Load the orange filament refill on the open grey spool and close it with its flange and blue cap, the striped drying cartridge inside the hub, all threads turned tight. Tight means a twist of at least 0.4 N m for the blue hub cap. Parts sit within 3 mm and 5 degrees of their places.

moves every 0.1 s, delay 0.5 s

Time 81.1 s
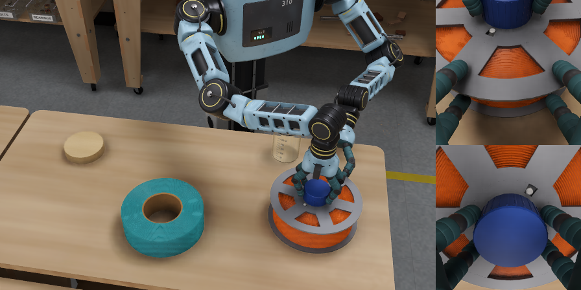C543 R561747472500600500593500464053t520467630i519537631m481537631r481467631e503711518 L573755496464554424410500543075t519547631i519456631m481454632r481546632e631737603

R500500501500447500500
R500499501499436500500
R500499501499433500500
R500499501499432500500
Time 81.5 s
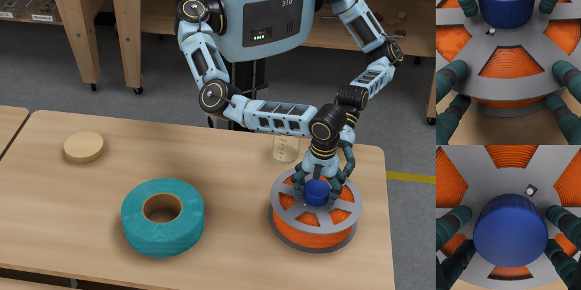C543 R561747472500600500594500465065t519460631i519541631m481541631r481460631e503711518 L573755496464554424410500543075t519547631i519456631m481454632r481546632e631737603

R500500501500432500500
R500500501500431500500
R500500501500431500500
R499500501500432500500
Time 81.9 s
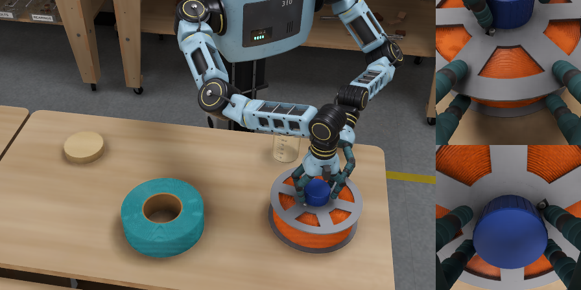C543 R561747472500600500597500522063t519460631i519540631m481540631r481460631e502710518 L573755496464554424410500543075t519547631i519456631m481454632r481546632e631737603

R499499501500432500500
R499499501499432500500
R500499501499432500500
R500499501499432500500e502497499
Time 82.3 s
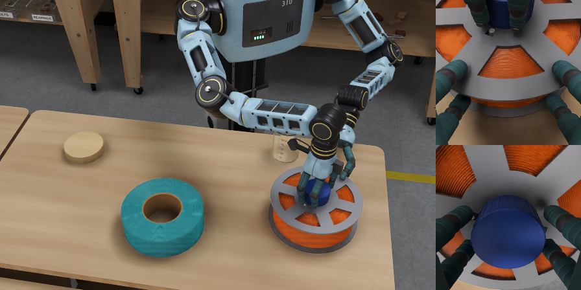C543 R561747472500600500552500586063t519461631i519540631m481540631r481461631e501708516 L573755496464554424410500543076t519547631i519455631m481454632r481546632e631737603

R500500501500432500500 L500503501
R500500502500432500500
R500500502500432500500 L500504501
R499499501499432500500
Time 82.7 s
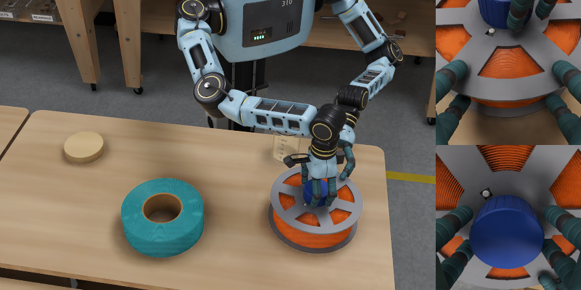C543 R561747472500600500475500597063t519461631i519540631m481540631r481461631e499705515 L573755496464554424410500543076t519547631i519455631m481454632r481546632e631737603

R500499501499439500500t500505500i500495500m500495500r500505500
R500500501499451500500 L500505501
R500500501500470500500i500495500m500495500r500505500
R499500500500488500500t500500499i500495500m500495500r500505500
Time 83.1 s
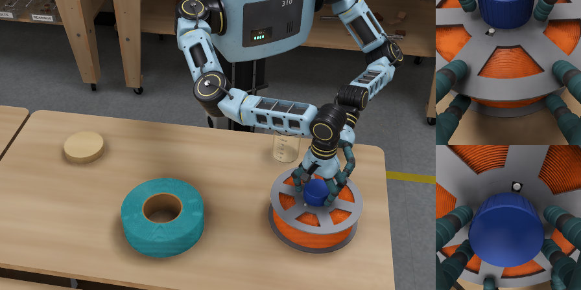C543 R562747472500600500409500541063t519461631i519540631m481540631r481461631e499704515 L573755496464554424410500543076t519547631i519455631m481454632r481546632e631737603

R499500500500510500500t500499500i500499500m500495500r500505500
R500500501500532500500m500495500r500505500
R500500501500548500500i500501500m500495500r500499500
R500500501500557500500t500507499i500489499m500490498r500510499
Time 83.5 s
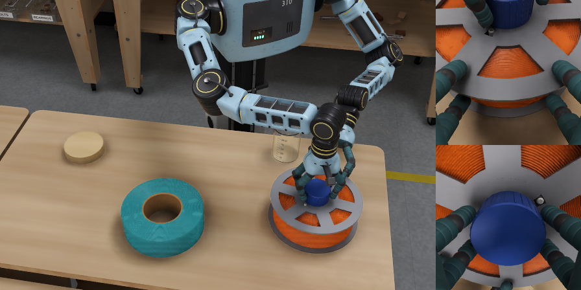C543 R562747472500600500401500485056t519464631i519536631m481536631r481464631e498702514 L573755496463553424410500543076t519547631i519455631m481454632r481546632e631737603

R499501500500559500500t500521495i500469492m500471491r500530491
R499501500501560499500t500533489i500454480m500455478r500547478
R499501500501560499500t500535488i500451476m500453475r500550474e503508503
R498501500500560500500
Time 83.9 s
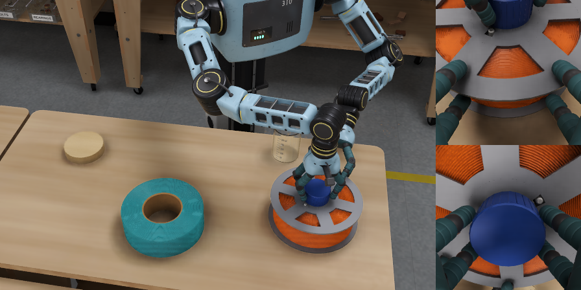C543 R562747472500600500400500499056t519463631i519536631m481532631r481467631e498702514 L573755496463553424410500543076t519547631i519455631m481454632r481546632e631737603

R498501500500560500500i500452476m500454475
R498501500500561500500
R497501501500550500500
R497501501500531500500
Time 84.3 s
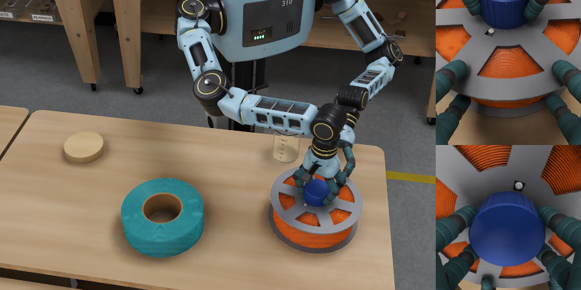C543 R562747472501600500422500562050t519466630i519532631m481529631r481469631e499703515 L573755496463553424410500543076t519547631i519455631m481454632r481546632e631737603

hold
R497501501500504500500
hold
hold
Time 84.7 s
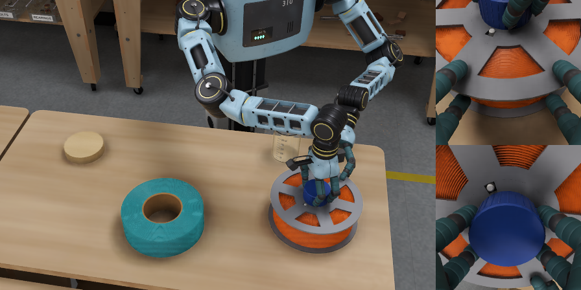C543 R562747472501600500481500598049t520467630i519532631m481529631r481469631e500706516 L573755496463553424410500543076t519547631i519455631m481454632r481546632e631737603

R497501501500518500500
R497501501500537500500
R497501501501552500500
R497501502501557500500
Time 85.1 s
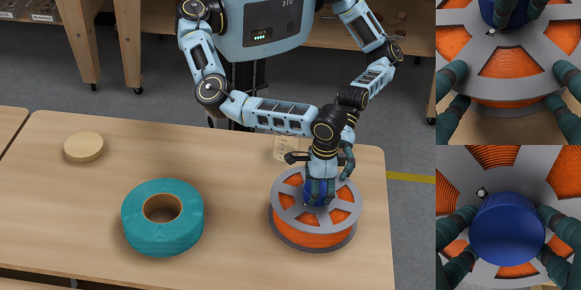C543 R562748472501600500499500600049t520467630i519532631m481529631r481469631e500706516 L573755496463553424410500544076t519547631i519455631m481454632r481546632e631737603

R497501502501558500500
R498501502500558500500e505508504
R498501502500557500500
R499501502500557500500
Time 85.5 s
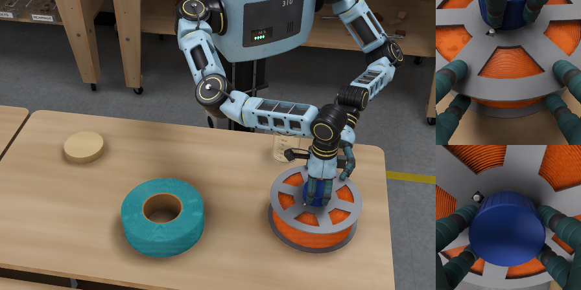C543 R562748472501600500524500597049t520467630i519532631m481529631r481469631e500707516 L573755495463553424410500544076t519547631i519455631m481454632r481546632e631737603

R499501502501557500500
R499501503501555500500
R500501503501539500500
R500501503500521500500
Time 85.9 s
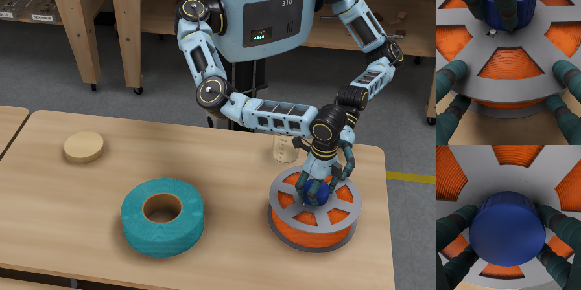C543 R562748472500600499579500561049t520467630i519532631m481529631r481469631e501708517 L573755495463553424410501544076t519547631i519455631m481454632r481546632e631737603

hold
hold
hold
Rt499525493i501461485m501463484r501539484 L501503501
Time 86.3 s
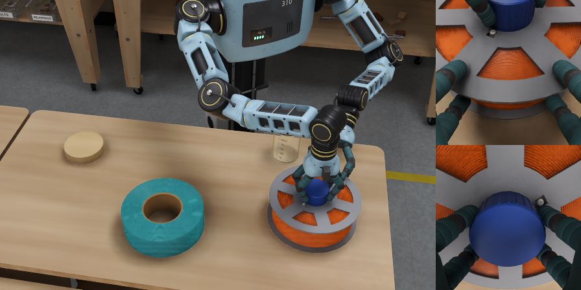C543 R561748471500600500600500501049t520467630i519532631m481529631r481469631e503710518 L573755495463553424410501544077t519547631i519455631m481454632r481546632e631737603

Rt500509499i500486497m500486497r500514497 L501501502
R500499505t500499500i500501500m500501500r500499500 L501498502
R500498507500496500500t500497500i500503500m500503500r500497500 L501496503
R500498508500479500500t500495500i500505500m500504500r500495500 L501495504i500498500
R500498506500458500500t499494500i500505500m500509500r500493500 L500495505t500501500i500497500m500498500r500502500
